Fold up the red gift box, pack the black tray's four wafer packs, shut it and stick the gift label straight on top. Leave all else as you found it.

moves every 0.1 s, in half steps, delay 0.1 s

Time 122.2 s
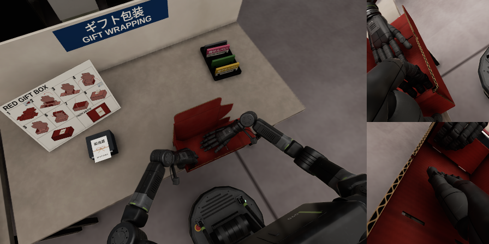C566 R548766333488599489408485464029t556604574i526641600m505654602r483645598l460623585e631711299 L505751302502599490408498461040t515478624i521423625m504423625r488422621l472424609e458681230

Ri500503495 L500508494494502506500t500497500
Ri500501498 L498506494494502506500i500502500m500502500l500502500
Ri500500499m499495505 L499504496494502506500t500497500i500503500m500503500l500503500
Rm499496504 L499502496494500506500i500503500
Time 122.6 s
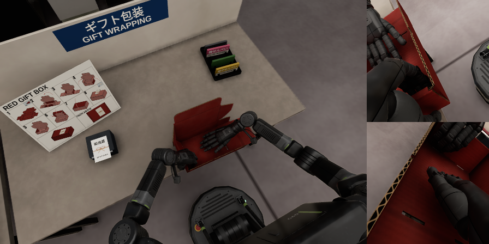C566 R548766333488599489408485464029t556604574i527642599m505654601r483645598l460623585e631711299 L504753301498599485408493461033t516475623i521427625m504426625r488422621l472428609e458681232

Ri500502497m499495505 L498502494496500508500t500498500i500503500m500503500
L496502495496502508500i500503500l500501500
Ri500503496 L495504493t500499500
Ri500503496 L494504494
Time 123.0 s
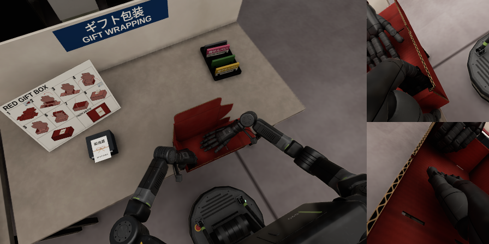C566 R548766333488599489408485464029t556604574i526641600m504654602r483645598l460623585e631711299 L504753301494598482408487462030t516472624i521428625m504427625r488422621l472430609e459680234

Ri500503495 L494504494499500503500
Ri500503495 L494504494
Ri501504494 L494504494
Ri501503496 L494504494499500503500
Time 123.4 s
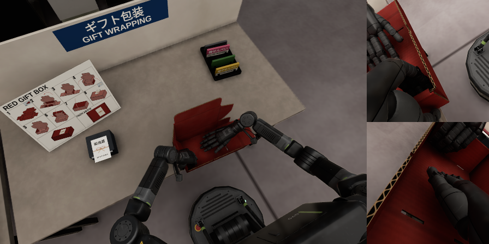C566 R548766333488599489408485463029t556604574i526642599m504654601r483645598l460623585e631711299 L504753301493598481408486463029t516472624i521428625m504427625r488422621l473430609e459680234

L494504494
Ri500501498m499494506 L491504493498500501500
L491504493501500496500
Ri500502497m499494507 L491504493503498490500
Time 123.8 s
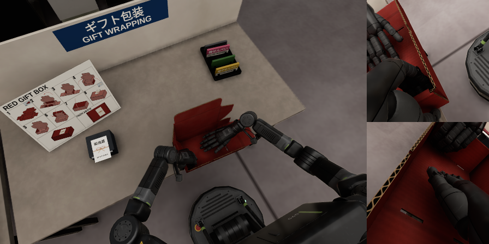C566 R548766333488599489408485463030t556604574i527642599m505654601r483645597l460623585e631711299 L504753300493598481408486463030t516472624i521428625m504426625r488422621l473430609e459680234

Ri500501498 L489502493507496485500
Ri500502497 L489502493508496482500
L492500494508496480500r500501500
Ri500502496m498494507 L492498494510496480500t500498499i500504499e496506478
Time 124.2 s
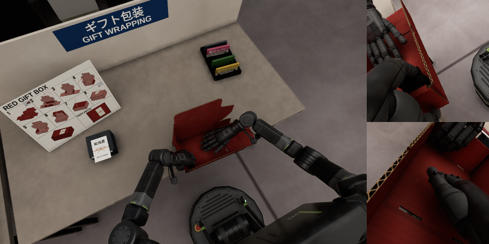C566 R548766332488599489408485463029t556604574i527641600m505654601r483645597l460623585e631711299 L503753300504599486408498461030t516472624i521427625m504426625r488422621l472430609e458682230

Ri500503496 L492498494510496480500t500495499i500506499m501506499
Ri500503495m497494506 L492496496510496480500t500495499i500506499r500501500
Ri500500499m497495505 L492496496510496480500t500495499i500506499m500505499
L492494496510496480500t500494499i500507499m500506499r500501500
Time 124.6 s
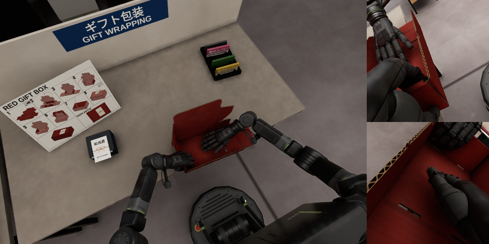C566 R548766333488599489408485463030t556604574i527642599m505654601r483645597l460623585e631711299 L502753299519598492410514459025t516469623i521430625m504428625r488423621l472429609e458684225

Ri500499501m497493507 L495494498508496482500t501492498i500507499r500502500
Ri500502497 L496494499507496485500t501491498i500508499m500506499
Ri500503496 Lt501490497i500509498m500507498r500502500
Lt502488497i500510498m500508498r500502500
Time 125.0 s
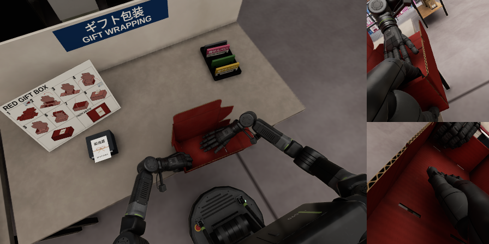C566 R548766332488599489408485463029t556604574i526641600m504653602r483645597l460623585e631711299 L502753299531595497413527458023t515468623i521431626m504429626r488425621l472428609e459687222

Ri500503495m498493507 L498494501t502487496i500510497r500502500
Ri501504494 Lt502486496i500511497m501508497r500502500
Ri501504495 L498494501503498501500t501491497i500507498m500505498r500501500l500502500
Ri501503496 L498494501500500506500t500499500i500501500m500501500r500499500l500501500
Ri500502498 L500494500496502512500t500501500i500499500m500499500r500498500l500499500
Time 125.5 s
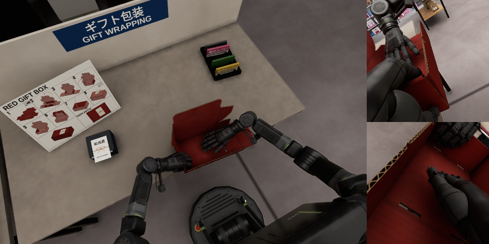C566 R548766332488599489408485463030t556604574i527643598m504654601r483645598l460623585e631711299 L502753299532595498413528458022t516468623i521432626m504430626r488427621l472428609e459687222

Ri500502497 L503496501492506520500t500502500i500499500m500499500r500497500l500498500
L503496501490508527500t500502500i500499500m500498500r500497500l500497500
Ri500499500 L503498501489508529500t500502500i500499500r500499500l500498500
Ri500498502 L504500501489508529500r500501500l500500499
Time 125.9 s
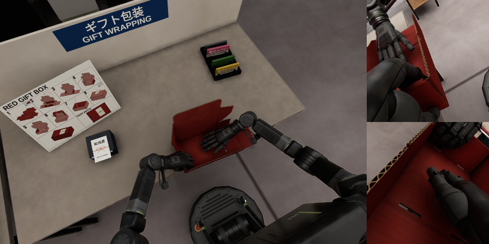C566 R548766332488599490408485463031t556604574i527645595m504653602r483645598l460623585e631711299 L502753299518598492409513461027t515470623i521428626m504427626r488424621l472426609e458684226

Rm498493508 L504502501489506527500m500500499r500503500l500501500
L504502499488504526500r500504500e501480532
L501502497491504522500
L499504498495502515500i499502499m500501500r500503500
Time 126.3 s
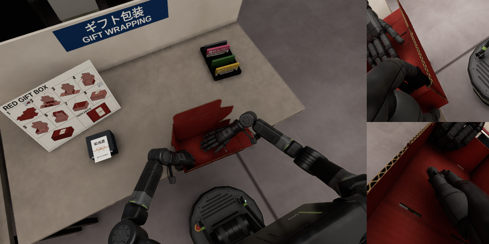C566 R548766332488599490408485463030t556604574i527643597m504654602r483645598l460623585e631711299 L502753299498599483407492465030t515471623i521427626m504425626r488426621l472426609e458680232

Rm498494507 L499506496496500508500r500503500
Lm500501501r500503500
Rm499494506 Lt500501501i501500500m501500500r500501500l500504500
Rm499493507 Li501499500r500499500l500505500
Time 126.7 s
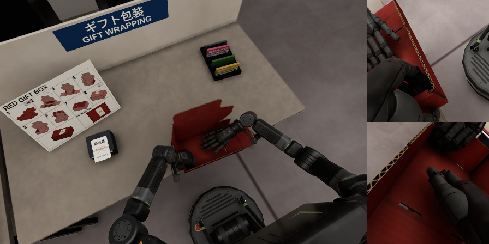C566 R548766333488599490408485463030t556604574i527643597m504654602r483645598l460623585e631711299 L502753300492598481407485466029t515471623i520427625m504426626r488428622l472426609e458679234

Rm499494506 Lt500500501l500505500
Rm499493507 Lt500498501l500505500
Li500499500l500506500
Rm499492507 Lt500496500l500501500
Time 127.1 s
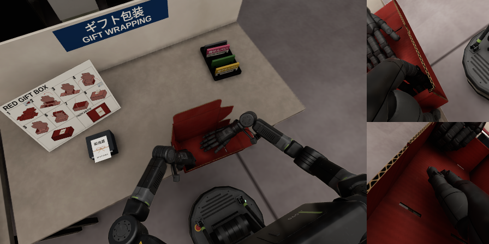C566 R548766333488599490408485463030t556604574i527643597m504654601r483645598l460623585e631711299 L502753300491598481407485466031t515472624i521426625m504425625r488426622l472432609e458679234

L497504497t500496500
Lt500496500i500499500
Rm499491509 Lt500496500
Lt500497499i500502500l500496500
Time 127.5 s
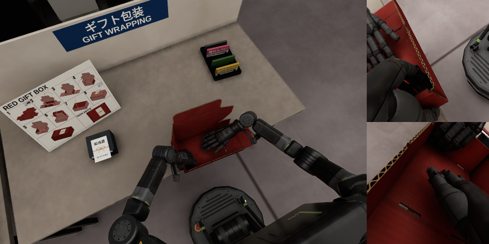C566 R548766333488599490408485463029t556604574i527643597m504653602r483645598l460623585e631711299 L502753300491598481407485466027t515467625i521425625m504425625r488426622l472432610e458679234

Lt501483494i499509499m500505499r500502500
Lt503471487i499516497m500509498r500504499l500498500
Rm499491509 Lt504468484i499518496m500511497r500506499
Lt504468484i500518496m500512497l500502499
hold
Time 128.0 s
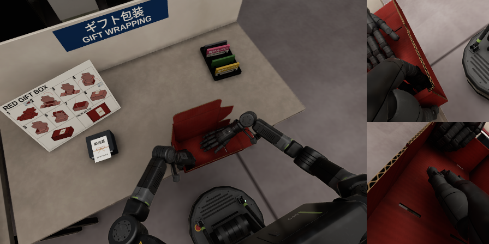C566 R548766332488599490408485463029t556604574i527643597m504652602r483645598l460623585e631711299 L502753299492598481407486466023t515464624i521427625m504425625r487426621l472429610e458679234

hold
Rm498492509 Ll500499500
L499502496499500503500
Rm498493508
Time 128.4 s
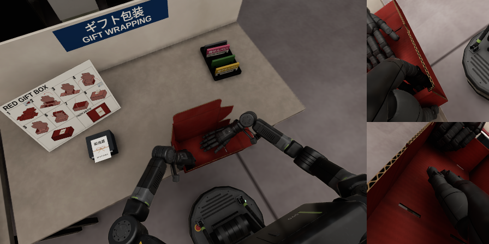C566 R548765333488599490408485463029t556604574i527643597m504653603r483645598l460623585e631711299 L502753299492598481407486466023t515464624i521427625m504425625r487427621l472430609e458679234

Rm498493507
Rm498494506
hold
R504504501
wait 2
Rm499493507 L499502496501498496500
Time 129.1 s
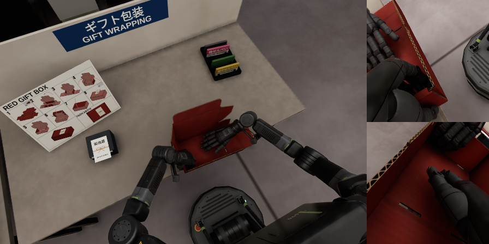C566 R548766333488599489408485463030t556604574i527643597m504653602r483645598l460623585e631711299 L502753299491598481407485467023t515464624i521427625m504425625r487427621l473429609e458679234

L497502497504498488500
L497500497507496483500
L497500497506496481500
L499498498508496480500t503472486i499518495m500511497r501506499l500501500
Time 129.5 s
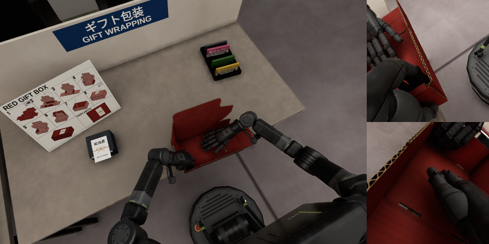C566 R548766333488599489408485463030t556604574i527643597m505653602r483645598l460623585e631711299 L501753299501599484407495465019t515461623i521428625m504427625r487427621l473429609e458680231

L500496500508496480500
L498496501510496480500t503476489i499518495m500511497r500507499l500502500
Rm498494506 L498494501509496478500
Rm499495506 L498494501509496478500i499517495m501510497r500506498l500502500
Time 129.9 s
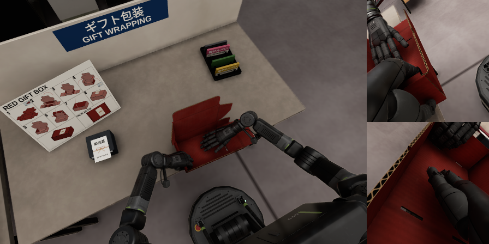C566 R548765333487599489408484464029t556604574i527643597m504652603r483645598l460623585e631711299 L501753299516598490408511463009t516455621i521431625m504431625r488431621l473431609e458683227

L501494502508496480500i499517495m501509497r501506498l500502500
L498494501508494482500t502481491
Rm503495506 L496494501508494482500r500503500l500503500
Rm504495505r500499501 Lm500505497l501503500
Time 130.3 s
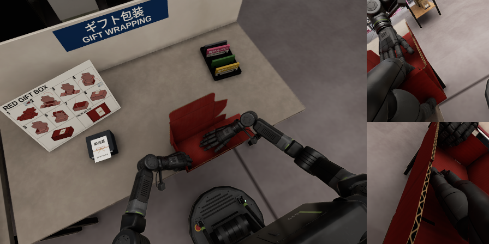C566 R548765333487599490408484465031t556604574i527643597m499655600r482646597l460623585e631711299 L501753299529596496411526463005t517455621i520435625m505436624r488436620l472431609e459687224

Rr500499501 Lt501479490i500514495m500504498r500502500
Rm505494507r500499501 Lr500502500
Rm505492509
Rm506491510r500499500
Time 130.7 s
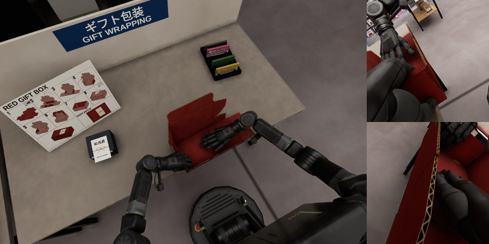C566 R548765333487599490408484465031t556604574i527643597m499655599r482646596l460623585e631711299 L501753299530595496411526463005t517455621i521435625m505436624r488437621l473432609e459687224

Rm507491510 L499496503496496495500t500480490r500501500
Rm507490510r500499501 L501496502490496495500
Rm508490510 L501496502482498496500
Rm509490510 L501500502478498497500e506494534
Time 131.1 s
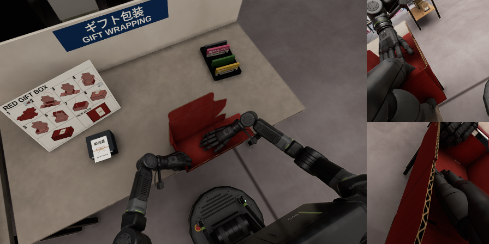C566 R548765333487599490408484465030t556604574i527643597m500654601r483645597l460623585e631711299 L501753299529595491410524462005t516455621i521435625m505436624r488437621l473432609e460686226

L501504502473498497500
Rm510490510 L503506501471498497500t500481491r500499500l498502500
Rm510490510 L503506501470500498500
Rm511490510 L503506501468500499500t501479491i500516494m500506498r500504499
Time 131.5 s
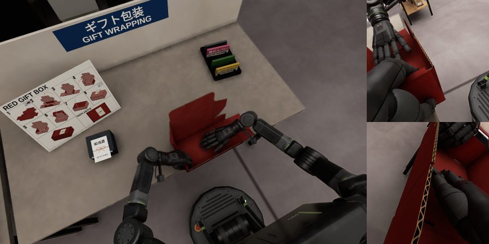C566 R547765333487599490407484465030t556604574i527643597m502654601r483645597l460623585e631711299 L501752299527593476410517461005t516455621i520435625m504436624r488436621l473434609e461685232

L504510499470500498500r500503499l500502500
Rm511490510 L503516497470502498500t504473485i500515494m500506498
Rm512490510 L505522496i500516495
L506528494t504473485m500507498l500501500
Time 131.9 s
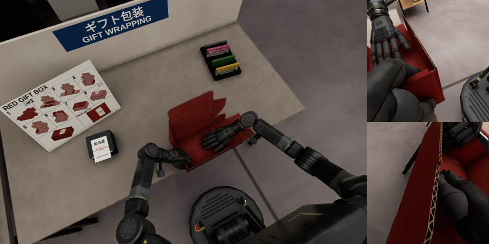C566 R548765333487599490407484466030t556604574i527643597m502653602r483645597l460623585e631711299 L501751299526592469409512460004t515454622i521434625m504435624r487437621l473436609e462684237

Rm513490510
L506526494
L504524494473502495500
Rm511491508
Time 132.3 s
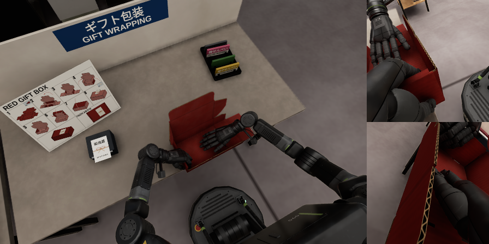C566 R548765333487599490407484466030t556604574i527643597m504653603r483645597l460623585e631711299 L501751299525592471409512460004t515455622i521435625m504436624r487437621l473436609e462684236

R505508496m511492508
R504496499
R503482501m510492507
R503464503m507489509
R502448506m505492506
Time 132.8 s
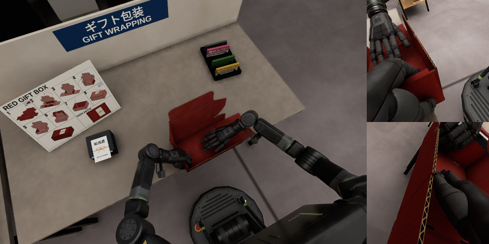C566 R548762333488599490408485465027t556604574i527643597m514647609r483645597l460623585e632711300 L501751299526592471409512460004t515454622i521434625m504435624r487436621l473436609e462684236

R505424507m495501500 L504526492
R510408503m491508493
R516408479500508500500m491509492
R520424450500516500500m494507492
